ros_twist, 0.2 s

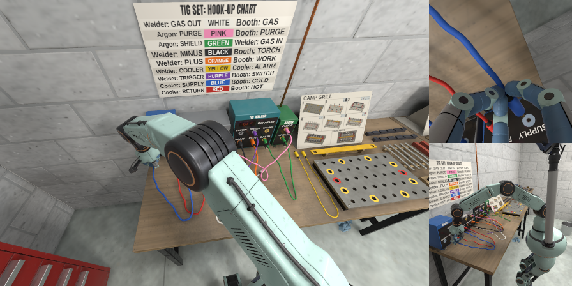R 522 416 93, 17 0 -99, 84 52 15, 1, tips 0 -3 146, 13 8 146, -6 4 143. Base. Head -8 46. Camera 52 199 685, 69 -10 -72, -14 -99 0

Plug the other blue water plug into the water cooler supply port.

twist: {linear: {x: 0.101, y: -0.005, z: -0.074}, angular: {x: 0.00, y: 0.00, z: 0.00}}
gripper: {position: 0.026}
thumb: {thumb_x: 0.000, thumb_y: 0.000, thumb_z: 0.000}
index: {index_x: 0.000, index_y: 0.000, index_z: 0.000}
middle: {middle_x: 0.000, middle_y: 0.000, middle_z: 0.000}
cmd_vel: {linear: {x: 0.000, y: 0.000}, angular: {z: 0.00}}
head: {pan: 0.00, tilt: 0.00}
